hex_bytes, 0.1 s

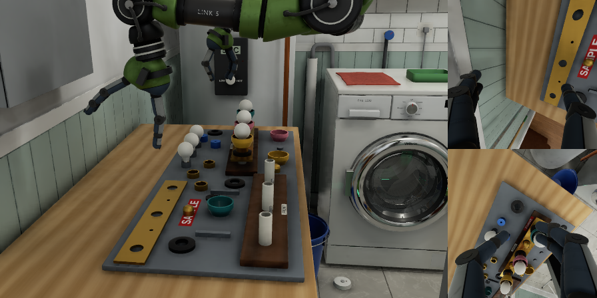R -15 256 1477, 0 100 0, 88 0 48, 44, tips 0 -31 145, 12 30 147, -12 30 147. L -203 246 869, -47 88 6, 87 48 -11, 126, tips 0 75 145, 12 -74 147, -12 -74 147. Base. Camera 470, 0 33 94, 100 1 0

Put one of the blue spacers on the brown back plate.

7F87FD7FB7FB805800A6B8008008008008008008008008007F88027FF80080080000080080080080080080080080080088C8FC803
